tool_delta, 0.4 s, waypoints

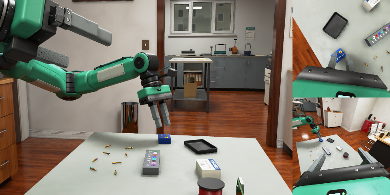R -106 8 511, 71 33 62, 71 -32 -63, 110. L 54 253 999, 26 92 -29, -74 0 -67, 28. Camera 320, 0 17 99, 100 0 0

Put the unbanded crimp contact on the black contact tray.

R500500500500500500500 L502497532500500501500
